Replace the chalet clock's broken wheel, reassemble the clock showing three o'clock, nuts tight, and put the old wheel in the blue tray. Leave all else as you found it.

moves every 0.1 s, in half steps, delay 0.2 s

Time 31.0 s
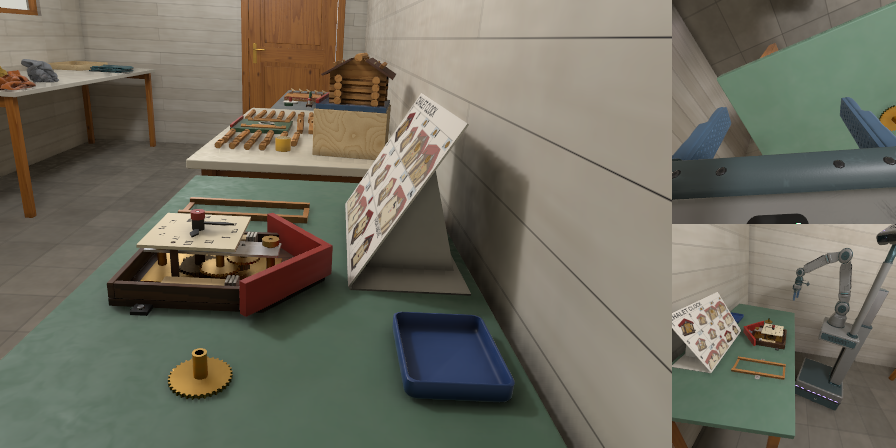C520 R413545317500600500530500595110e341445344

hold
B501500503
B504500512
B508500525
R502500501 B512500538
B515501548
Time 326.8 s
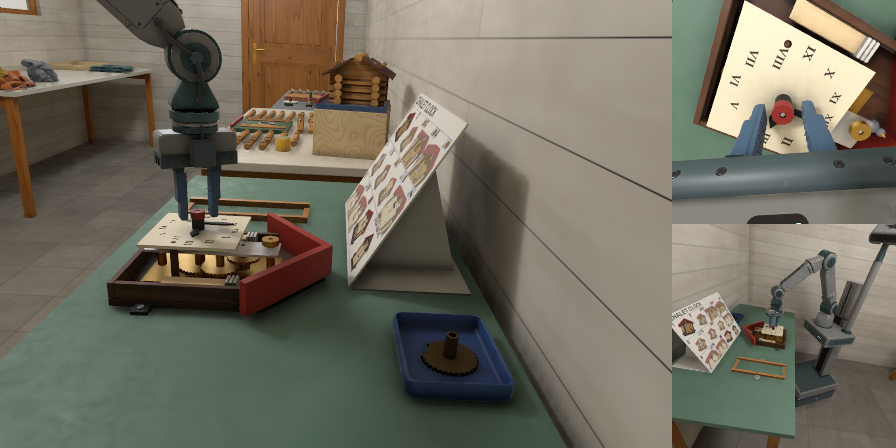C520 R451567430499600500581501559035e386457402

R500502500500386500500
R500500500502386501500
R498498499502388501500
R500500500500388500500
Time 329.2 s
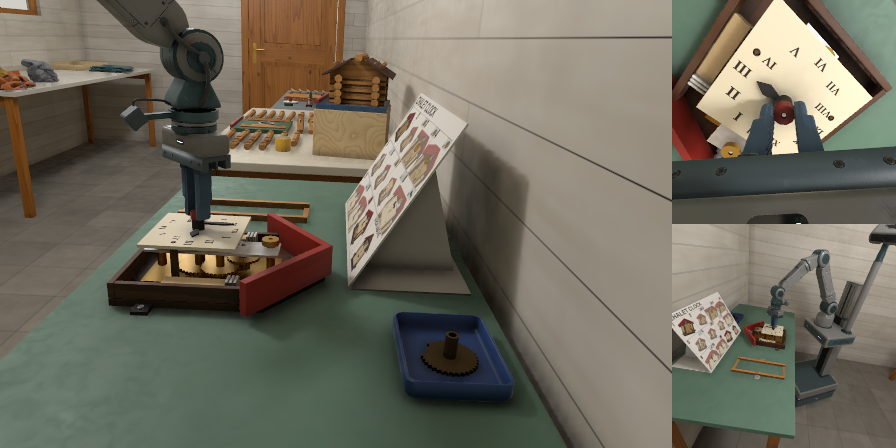C520 R450567430499600500436500576020e393456392

R503500500497620500500
R503500500499620502500
R503500500500618500500
R503500500498618499500
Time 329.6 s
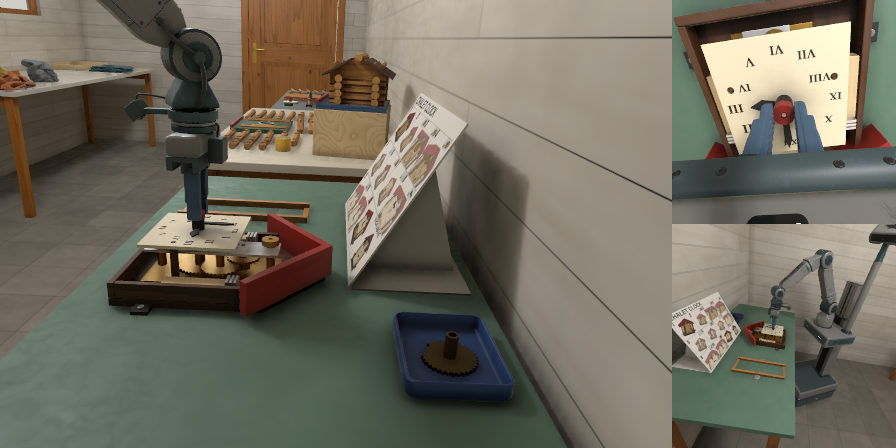C520 R450567430500600500518500598019e389456397

R503502500498618499500
R503502500498618499500
R503502500497620500500
R503502500499620502500
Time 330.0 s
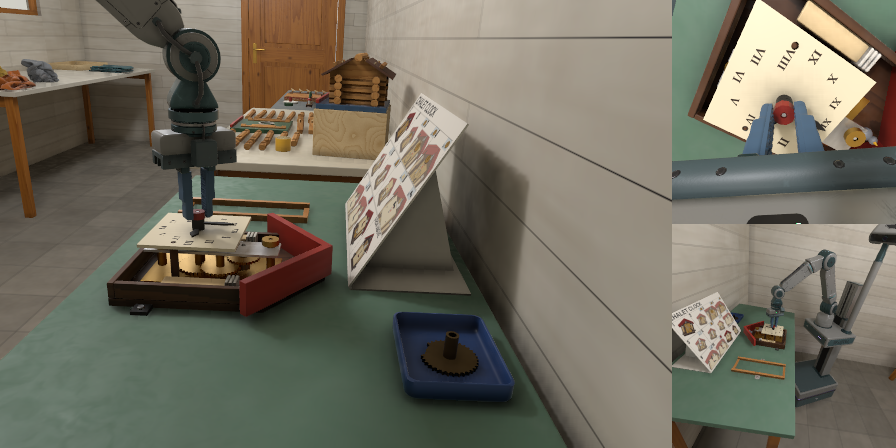C520 R450567430500600500587500550019e386457403

R503502500500620500500
R503502500498620499500
R503502500498594499500
R503502500500548500500
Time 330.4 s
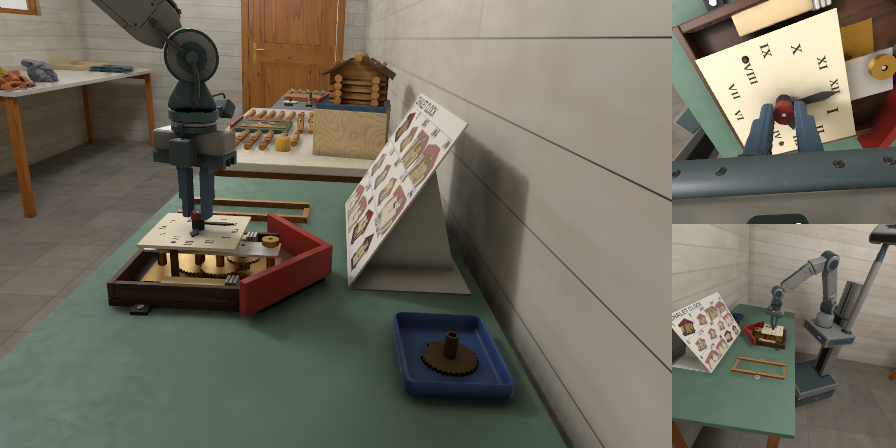C520 R450567430499600500594501465019e382458409

R501502498500516500500
hold
hold
R501502498500502500514
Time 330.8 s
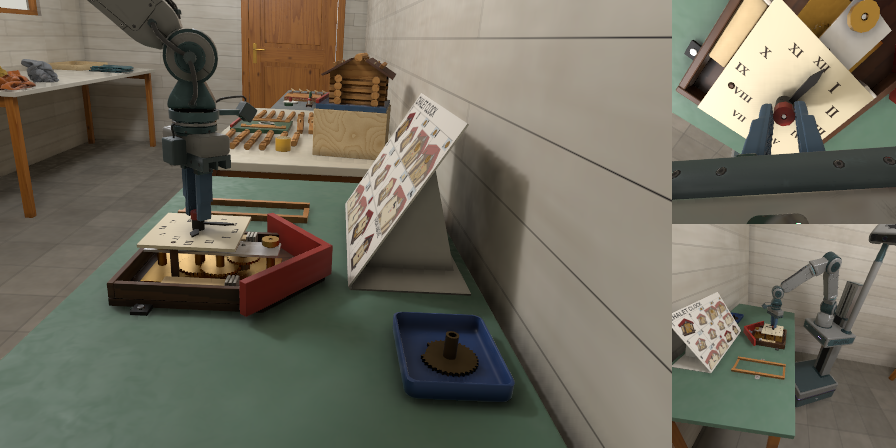C520 R451567431500600500572500430021e380459412

hold
hold
hold
R498490499
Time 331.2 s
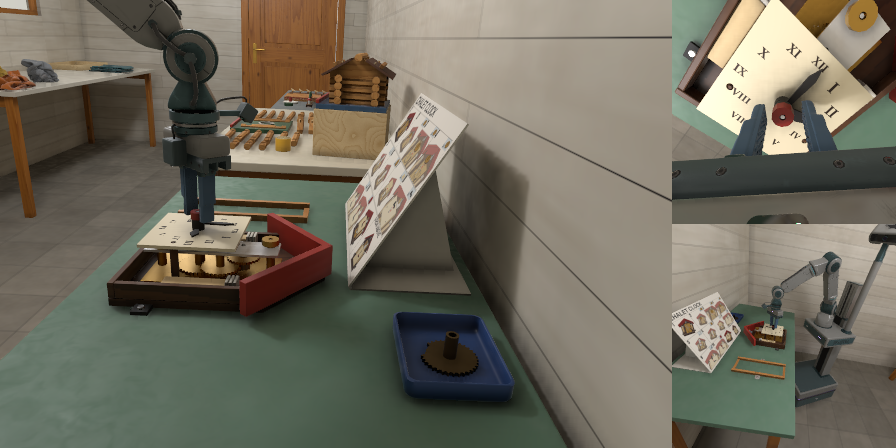C520 R451568430500600500571500430035e381460412

R498474499
R493448496500492500525
R482422490500478500500
R464410477500464500500
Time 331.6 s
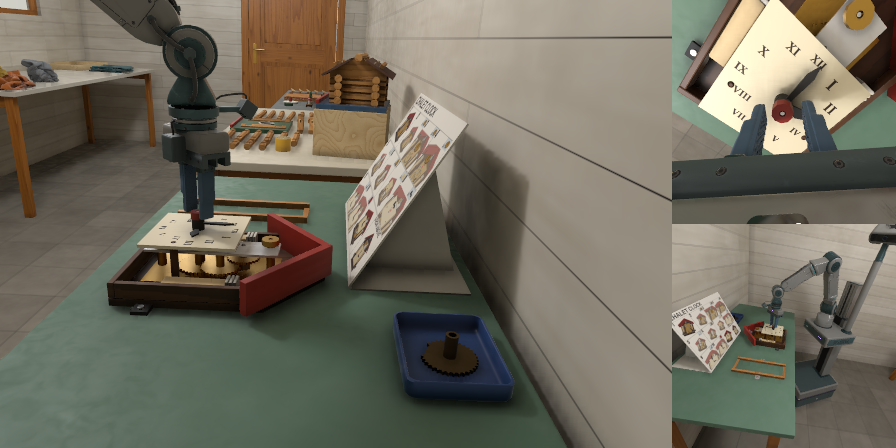C520 R451566430500600500571500429035e379458412

R444414464500454500500
R433434458500454500500
R433458458499460502500
R447486467499472502500
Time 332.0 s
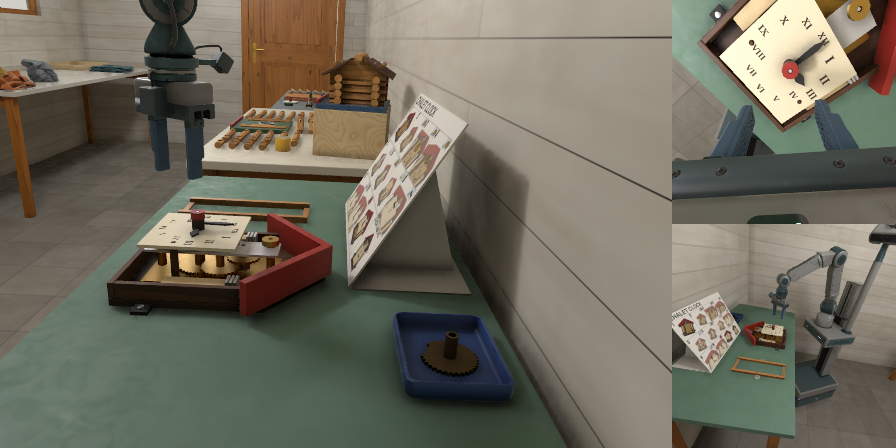C520 R443548426500600500586500449060e370449398

R469512481499484502500
R487520491
hold
R498502499500500500500
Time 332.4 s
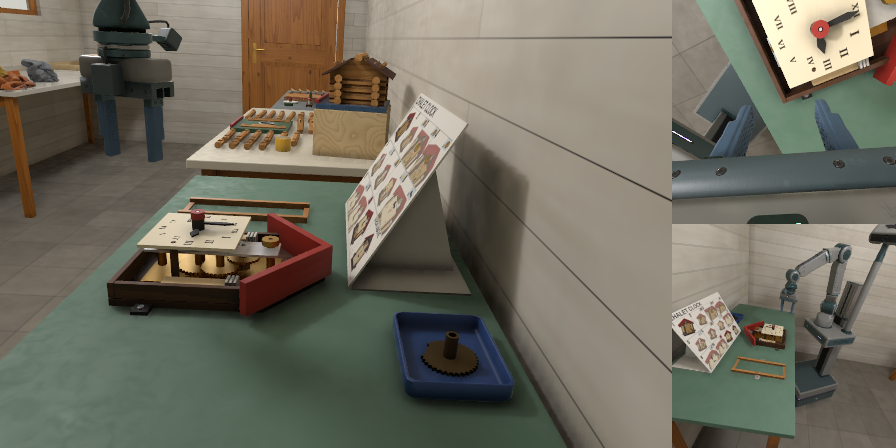C520 R432543419500600500595500469060e362444385

R500500500
hold
hold
hold
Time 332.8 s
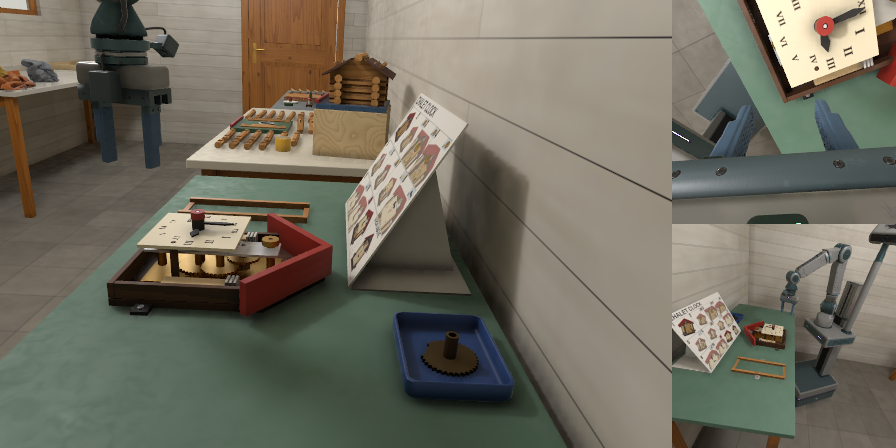C520 R431545418500600500595500469060e362444386

hold
hold
hold
hold
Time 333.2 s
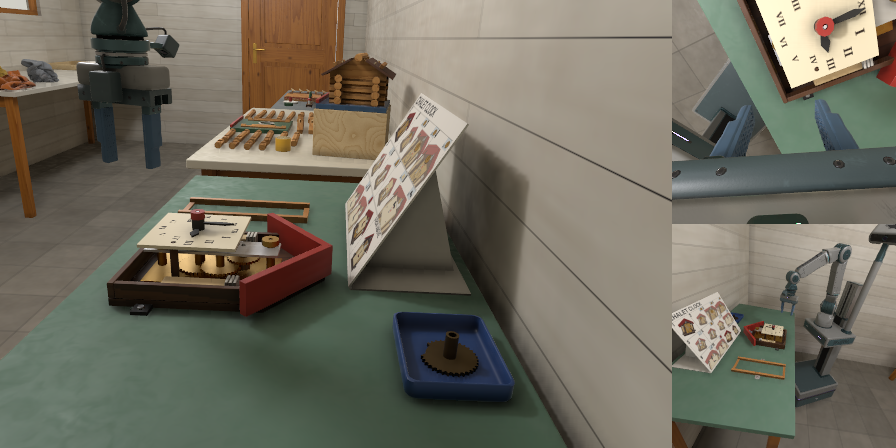C520 R432545418500600500595500469060e362444386

hold
hold
hold
hold
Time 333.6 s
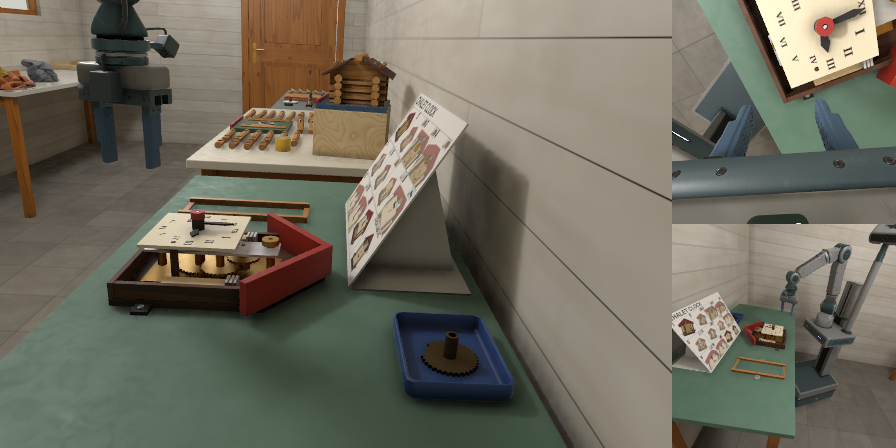C520 R432545418500600500595500469060e362444386

done
